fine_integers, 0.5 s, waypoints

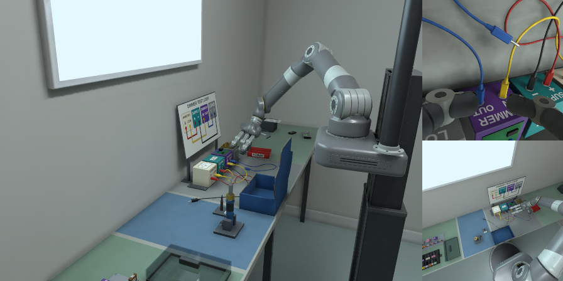R 537 -343 893, 27 43 -86, 1 90 45, 28, tips 0 -27 157, 30 124 157, 0 25 160, -30 123 159. Base. Camera 135 1336 1506, 31 -90 -30, -94 -33 2
53693,-34269,89343,996,28007,6574,2783,0,-2659,15729,3034,12419,15718,0,2454,16016,-3034,12298,15859,0,0,0

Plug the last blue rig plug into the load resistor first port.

52483,-32186,88761,-1891,28486,2533,2797,0,-2675,15740,3034,12379,15749,0,2466,16008,-3034,12535,15628,20,0,1
